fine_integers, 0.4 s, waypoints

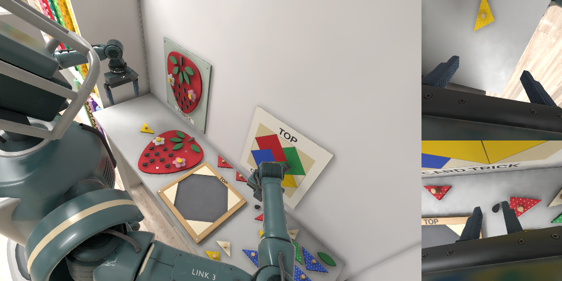R 539 -286 70, 28 6 -96, 16 -99 -1, 36. L 371 403 172, 0 1 -100, -100 -9 0, 110. Base. Camera 79 -434 742, 52 49 -70, 75 -66 9
53872,-28601,6987,-30640,-2372,-4511,3569,37050,40349,17189,-23152,21167,53,11000,0,0,0

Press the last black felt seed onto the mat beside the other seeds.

53326,-28916,5315,-31161,3941,-1016,2880,37054,40355,17182,-23153,21168,53,11000,-13,2,0
